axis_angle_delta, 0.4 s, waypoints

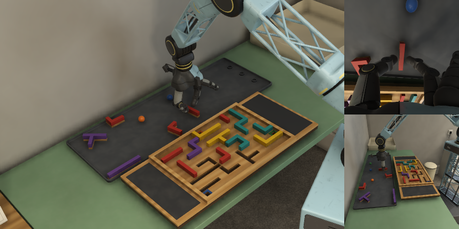R 754 -300 45, -2 -8 -100, -24 -97 8, 21, tips 0 -23 176, 30 125 157, 0 21 178, -30 125 157. Base. Camera -22 1083 1231, 42 -67 -61, -88 -48 -7

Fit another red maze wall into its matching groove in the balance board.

position: -0.1 -0.1 -0.8; rotation: -0.29 -0.94 -0.15 0.1; gripper: 0.9; thumb: 0.0 0.7 0.0; index: 0.0 0.0 0.0; middle: 0.0 -0.6 0.0; ring: 0.0 0.0 0.0
base: 0.0 0.0 0.0
